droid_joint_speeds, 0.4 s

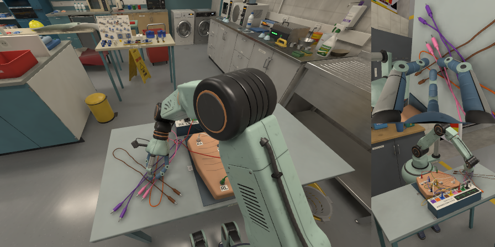R joints -20 30 95 30 79 35, 316 266 48, -62 34 -71, 62 -35 -71, 20, tips 0 -18 146, 16 9 146, -16 9 146. Torso joints 186. Base. Head -13 46. Camera 56 192 587, 68 -16 -72, -22 -97 0

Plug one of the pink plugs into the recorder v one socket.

[-0.03, -0.01, 0.04, 0.03, -0.05, 0.00, 0.86, 0.000, 0.000, 0.000, 0.000, 0.000, 0.000, 0.000, 0.000, 0.000, 0.000, 0.000, 0.000, 0.000, 0.00, 0.00]
